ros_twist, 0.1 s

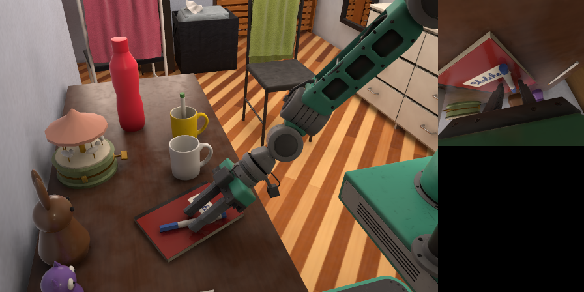R 221 517 780, -2 77 -64, -100 -3 0, 37. Camera -308 605 1353, 79 -22 -58, -26 -96 1

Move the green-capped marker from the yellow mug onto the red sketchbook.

twist: {linear: {x: 0.038, y: -0.011, z: 0.100}, angular: {x: 0.00, y: 0.00, z: -0.09}}
gripper: {position: 0.037}
